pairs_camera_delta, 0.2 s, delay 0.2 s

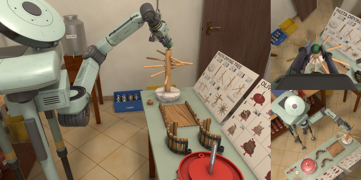R 190 -273 1158, 53 44 73, 67 30 -67, 30. Base. Camera 648, -5 -89 -45

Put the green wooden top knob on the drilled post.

position x=+0 y=+5 z=+2 grip=-30 | base forward=+0 left=+0 turn_left=+0.0
